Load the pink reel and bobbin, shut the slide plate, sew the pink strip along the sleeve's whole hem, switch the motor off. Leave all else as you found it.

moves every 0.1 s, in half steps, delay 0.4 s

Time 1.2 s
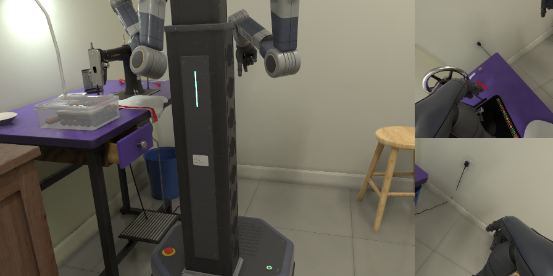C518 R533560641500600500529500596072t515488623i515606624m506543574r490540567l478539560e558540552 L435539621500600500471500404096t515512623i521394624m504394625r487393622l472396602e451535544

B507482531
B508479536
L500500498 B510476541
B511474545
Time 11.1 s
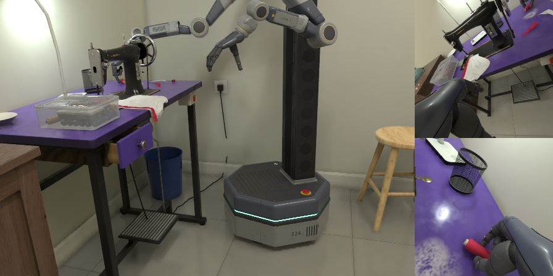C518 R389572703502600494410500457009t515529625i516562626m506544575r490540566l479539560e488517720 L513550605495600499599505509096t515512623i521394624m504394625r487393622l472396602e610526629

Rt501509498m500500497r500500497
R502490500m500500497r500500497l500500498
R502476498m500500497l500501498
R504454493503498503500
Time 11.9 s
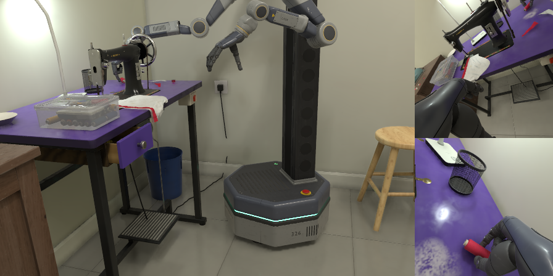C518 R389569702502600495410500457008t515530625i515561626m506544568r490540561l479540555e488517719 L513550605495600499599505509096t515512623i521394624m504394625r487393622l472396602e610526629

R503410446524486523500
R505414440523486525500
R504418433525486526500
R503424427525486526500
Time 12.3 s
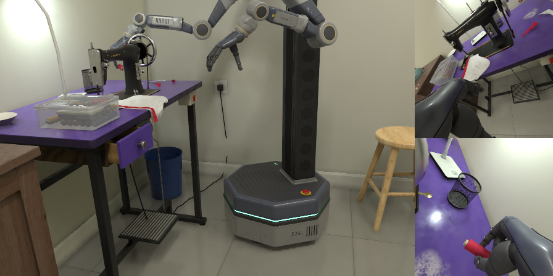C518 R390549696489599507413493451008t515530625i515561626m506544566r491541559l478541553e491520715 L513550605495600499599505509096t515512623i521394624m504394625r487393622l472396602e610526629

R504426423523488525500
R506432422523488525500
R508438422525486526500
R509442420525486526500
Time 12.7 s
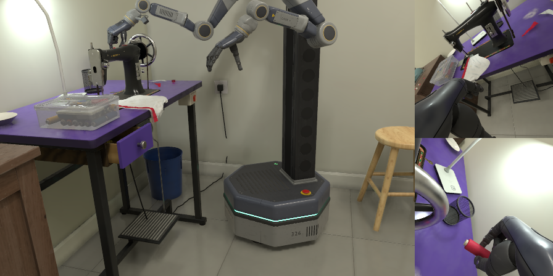C518 R390530683468592523421487440008t515530625i515561626m506544566r491541559l478541553e491518710 L513550605495600499599505509096t515512623i521394624m504394625r487393622l472396602e610526629

R513448421523486525500
R517454422523486525500
R520460425523488527500
R523466429523488527500
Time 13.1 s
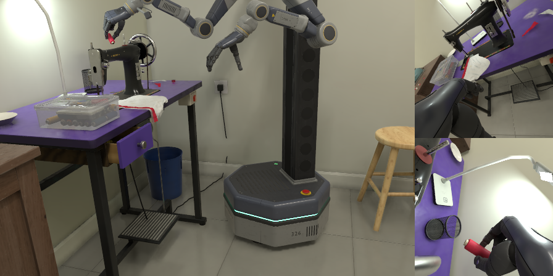C518 R390515666448578535430485430008t515530625i515561626m506544566r491541559l478541553e490515704 L513550605495600499599505509096t515512623i521394624m504394625r487393622l472396602e610526629

R528472434525486526500
R535480440525486526500
R540488447523486525500
R546496455523486525500
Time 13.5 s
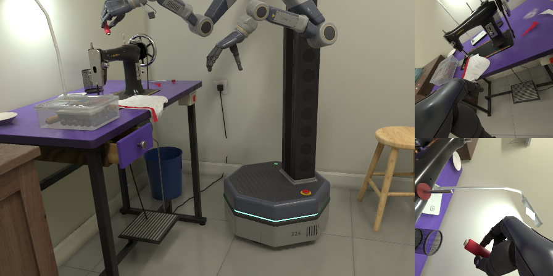C518 R393505648430559541441485421008t515530625i515561626m506544566r491541559l478541553e490512698 L513550605495600499599505509096t515512623i521394624m504394625r487393622l472396602e610526629

R553502464523486525500
R557508473523488525500
R561514484523488525500
R553514493518490520500
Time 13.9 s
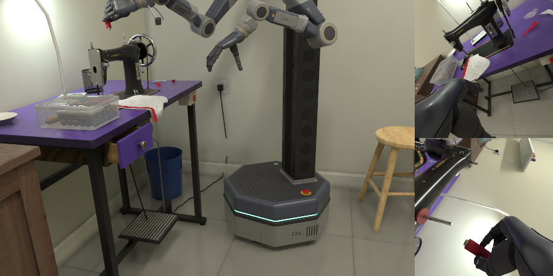C518 R401500635416536542452490413008t515530625i515561626m506544566r491541559l478541553e494515697 L513550605495600499599505509096t515512623i521394624m504394625r487393622l472396602e610526629

R536510502512494513500
R520506502
R508502502502500502500
hold
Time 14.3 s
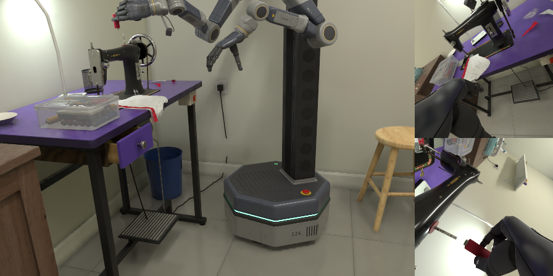C518 R413502629408512537462498407008t515530625i515561626m506544566r491541559l478541553e499522701 L513550605495600499599505509096t515512623i521394624m504394625r487393622l472396602e610526629

hold
hold
hold
R501498504
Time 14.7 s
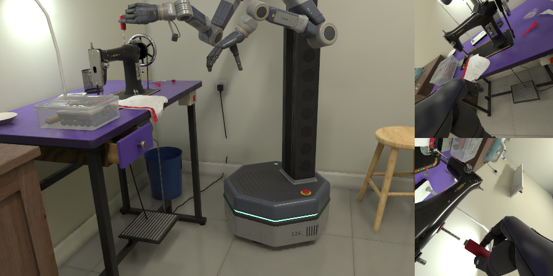C518 R416503629407506536464500407008t515530625i515561626m506544566r491541559l478541553e501524702 L513550605495600499599505509096t515512623i521394624m504394625r487393622l472396602e610526629

R499498506
hold
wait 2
R502500502500500498500
R500502502502500498500
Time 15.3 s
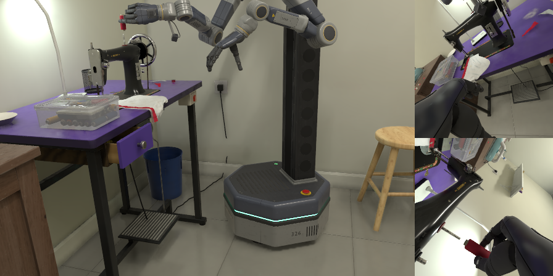C518 R416503630407506536464500407008t515530625i515561626m506544566r491541559l478541553e501524702 L513550605495600499599505509096t515512623i521394624m504394625r487393622l472396602e610526629

R500504500
R500508500502500498500
R500512500
R502514502
R502518502
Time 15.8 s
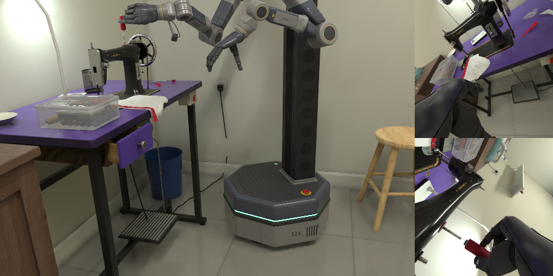C518 R416503630407506536464501407008t515530625i515561626m506544566r491541559l478541553e501524702 L513550605495600499599505509096t515512623i521394624m504394625r487393622l472396602e610526629

R502524502
R502530502
R502534502
R502532502
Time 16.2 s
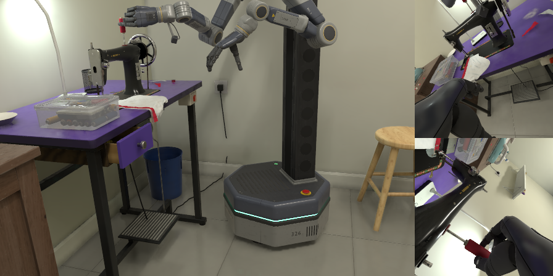C518 R416506629407507536464502407008t515530625i515561626m506544566r491541559l478541553e501524703 L513550605495600499599505509096t515512623i521394624m504394625r487393622l472396602e610526629

R502522502
R502510502
hold
hold
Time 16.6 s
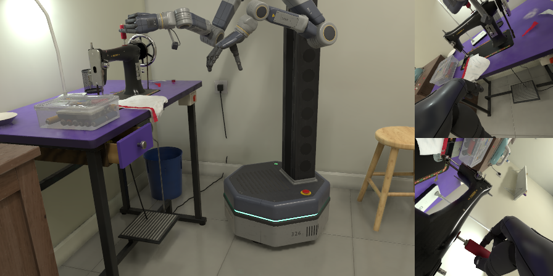C518 R416514629407507536464502407008t515530625i515561626m506544566r491541559l478541553e503526704 L513550605495600499599505509096t515512623i521394624m504394625r487393622l472396602e610526629

hold
Lm500501500
Li498500500m500515500r500508501l500501501
Li496500500m500547485r500538496l502520507
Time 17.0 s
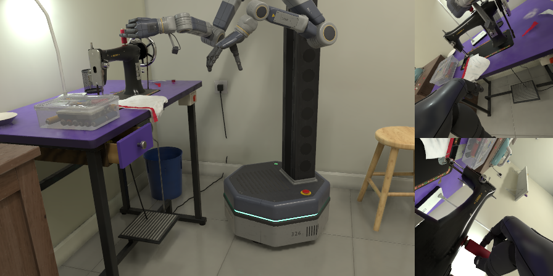C518 R416516629407507536464502407008t515530625i515561626m506544566r491541559l478541553e503526704 L513550605495600499599505509096t515512623i521394624m504394625r487393622l472396602e610526629

Li495500500m501554465r502563471l505552498
Lm502540454r502552450l507562471
Li498500500m502517465r502525452l505540452
Lr501504474l502512464
Ll500499483
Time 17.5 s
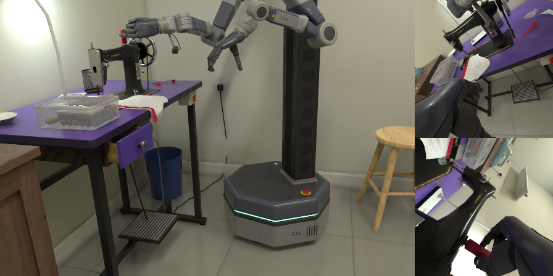C518 R416516629407507536464502407008t515530625i515561626m506544566r491541559l478541553e503526704 L513550605495600499599505509085t515512623i518395624m504429618r487421621l473409608e610526629

hold
Rt500504499i501496499 Lt500492501i500508501r500500499l500500497
Rt501500500i500499500 Lt500488501i500511501
Rt500499500i500502500 Lt500486501i500512501
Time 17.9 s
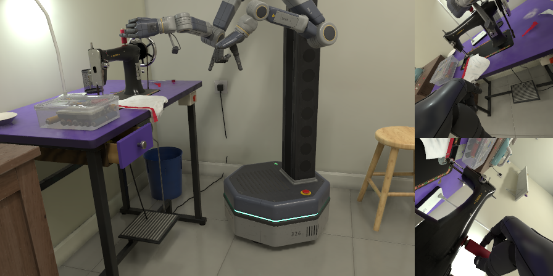C518 R416516629407507536464502407008t515530625i515561626m506544566r491541559l478541553e503526704 L513550605495600499599505509072t515512623i515395624m506457575r490460568l479462563e610526629

Rt500497500i499503500 Lt500487500i500513500
Rt500496500i500504500 Lt500487500i500514500
Rt500493500i500509500m500500502r500500502l500500501 Lt500488500i500512500
Rt500487499i500515499m500501503r500500503l500500502 Lt500488500i500510500m500500499r500499499l501499499
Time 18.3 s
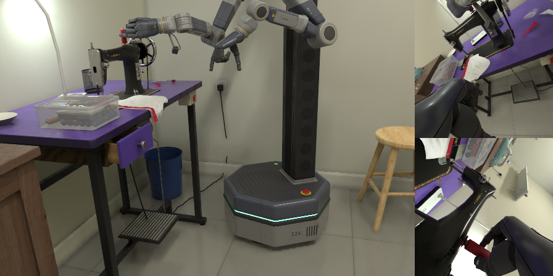C518 R416516629407507536464502407009t515529625i516562626m506544566r491541559l478541553e503526704 L513550605495600499599505509057t515503624i515404625m506457574r490460567l478461560e610526629

Rt500491499m500501504r500500504 Lt500499500i500502500m500499500l501500500
Rm500500505r499501503l500500502 Lt500493499i500509499m500500499r500500499
Rt500499500i500502500m500499505r500500502 Lt500501500i500499500m500500501r500500501
Rr500500502l500500502
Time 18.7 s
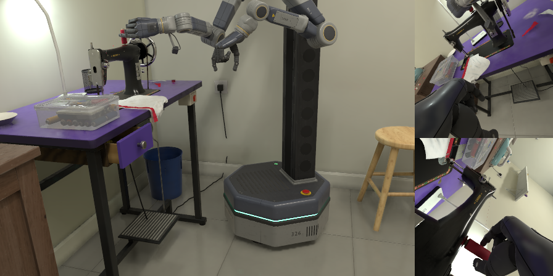C518 R416516629407507536464502407019t515523625i515569626m506544567r491541560l478541554e503526704 L513550605495600499599505509033t515487624i515420625m506457574r490460566l478461560e610526629

hold
Rr500500502
Rr500499501l500500501
hold
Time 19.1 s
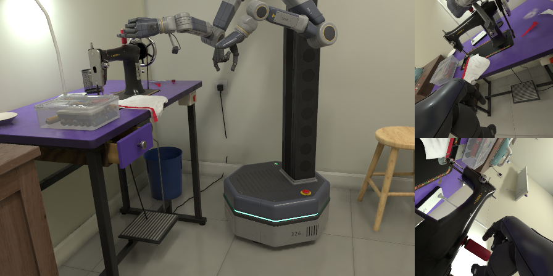C518 R416516629407507536464502407031t515515624i515579625m506544573r490541564l478541556e503526704 L513550605495600499599505509027t515483624i515425625m506457574r490460566l479461560e610526629

Rl501499502
R506500499
R513498497
R525494497498500498500 L499500504
R539486500497500495500 L496500509
R552476513492500490500 L490502518502502500500
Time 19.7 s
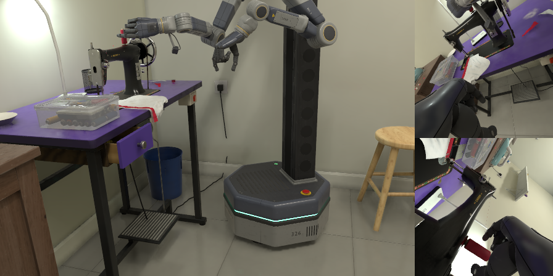C518 R416516629407507536464502407031t515515624i515579625m506544574r490540566l479540559e503526704 L513550605495600499599505509030t515484624i515422625m506457575r490460567l479461560e610526629

R563464532485500483500 L484504529504502499500
R569462551481498475500 L477506540507502497500
R572468564478498471500 L470506545506504499500
R570480574478500471500 L467506548506504499500
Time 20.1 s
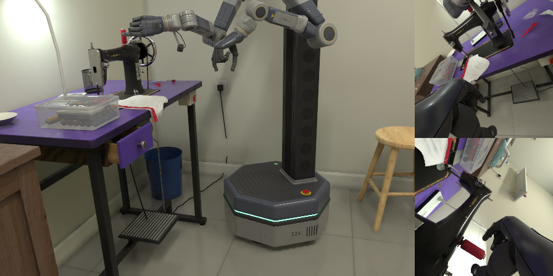C518 R424513630407512536464501407031t515515624i515579625m506544574r490540566l479539560e506528705 L511550607495600500600505508030t515484624i515422625m506457575r490460567l479461560e609527628

R565494579478500471500 L468506553509504498500
R560506584478500469500 L468506555509504498500
R555516589478500469500 L466506554506504499500
R548526590478500471500 L466506554506504499500
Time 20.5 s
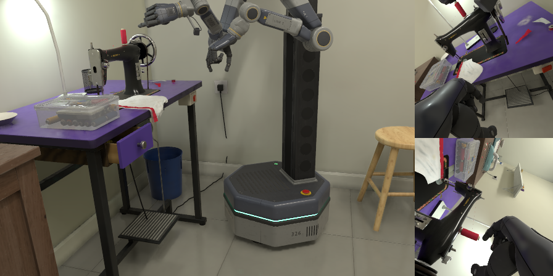C518 R439508642412536530465493406031t515515624i515579625m506544574r490540566l479539560e514533710 L505552616496600505600503506030t515484624i515422625m506457575r490460567l479461560e603531625

R542536591478502471500 L466506556508504500500
R538542592478502469500 L466506556508504500500
R534546589480500471500 L463506558506504499500
R531552586480498471500 L463506558506502499500
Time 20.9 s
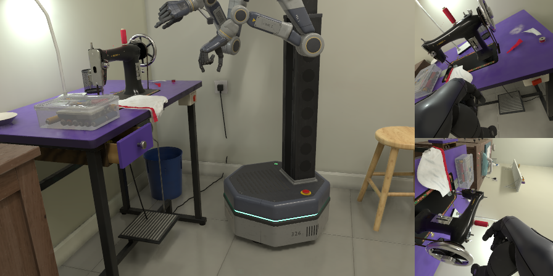C518 R452512661422560521464485408031t515515624i515579625m506544574r490540566l479539560e526539720 L497554628498599511600502503030t515484624i515422625m506457575r490460567l479461560e595535623

R529556586480500471500 L463506560506502499500
R525558583480500471500 L462506563504502499500
R522560580478498471500 L459506567
R518562579478498471500 L457508569502500500500
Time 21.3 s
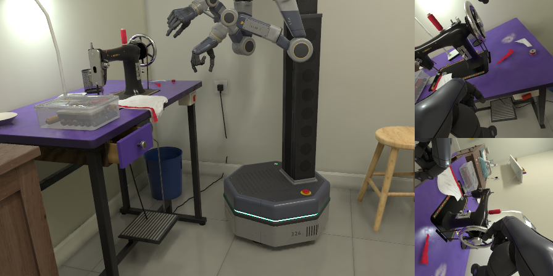C518 R459523680438578509461479410031t515515624i515579625m506544574r490540566l479539560e546541727 L489555641499599517600501501030t515484624i515422625m506457575r490460567l479461560e584539621

R517562575478500471500 L454508572
R514562568478498471500 L453508576
R511560562478498469500 L453508578
R511552555479498473500 L450510579
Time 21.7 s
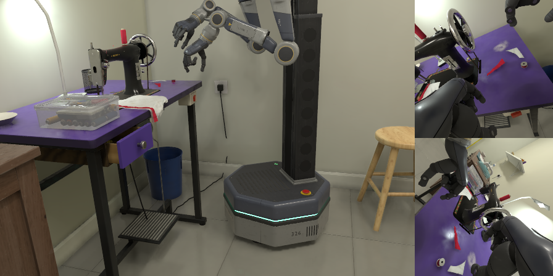C518 R465538698457590495456474414031t515515624i515579625m506544574r490540566l479539560e559539724 L479557656500598519600500500030t515484624i515422625m506457575r490460567l479461560e571541621

R511548545484500480500 L446510581
R509542535491500486500 L448510581
R507532524 L451510577
R506522511 L457508567
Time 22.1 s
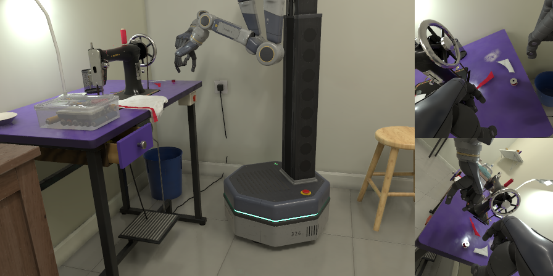C518 R468551712478595478451470418031t515515624i515579625m506544574r490540566l479539560e554540722 L467559673500598519600500500030t515484624i515422625m506457575r490460567l479461560e555540624

R505514505 L470504547
R504506501 L484502525m500500499
L496500507
hold
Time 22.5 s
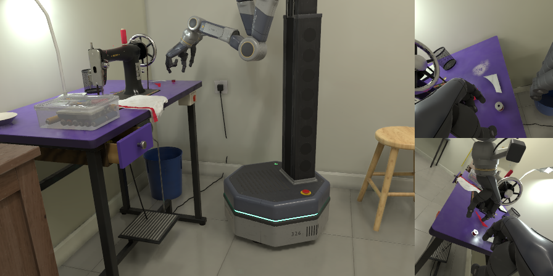C518 R469559718484595474449469420031t515515624i515579625m506544574r490540566l479539560e553540721 L456562690500598518600500500030t515484624i515422625m506457575r490460567l479461560e539536631

L502498498
hold
hold
hold
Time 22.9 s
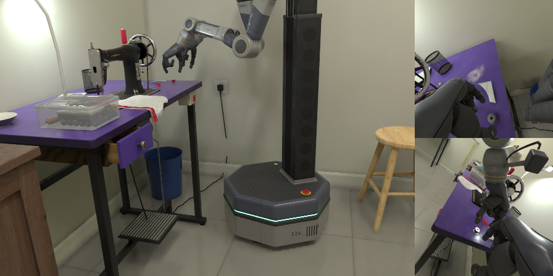C518 R469560718484595474449470420031t515515624i515579625m506544574r490540566l479539560e553540721 L454562694500598519600500500030t515485624i515422625m506457574r490460567l479461560e537534633

R503498497
hold
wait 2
L500508498t500495500i500504500
L501520496
